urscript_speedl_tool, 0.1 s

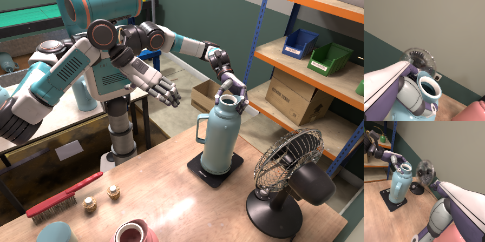R -73 441 592, 6 99 13, 93 -1 -36, 93, tips 15 -36 105, 21 130 99, 4 132 103, -12 133 99, -32 124 76. L 184 523 667, -39 36 -85, -91 2 42, 59, tips 16 -6 123, 21 -77 123, 4 -82 123, -13 -89 120, -28 -88 105. Camera 881, 2 67 74, 100 -3 0

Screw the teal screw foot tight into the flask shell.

speedl(in_tool([0.032, 0.021, -0.005, 0.08, -0.38, -0.17]), a=5) # right
rq_move(0) # right
set_thumb([0.000, 0.000, 0.000]) # right
set_index([0.000, 0.000, 0.000]) # right
set_middle([0.000, 0.000, 0.000]) # right
set_ring([0.000, 0.000, 0.000]) # right
set_little([0.000, 0.000, 0.000]) # right
speedl(in_tool([-0.026, -0.001, 0.013, 0.01, -0.02, 0.02]), a=5) # left
rq_move(133) # left
set_thumb([0.000, 0.000, 0.000]) # left
set_index([0.000, 0.000, 0.000]) # left
set_middle([0.000, 0.000, 0.000]) # left
set_ring([0.000, 0.000, 0.000]) # left
set_little([-0.005, 0.015, 0.003]) # left
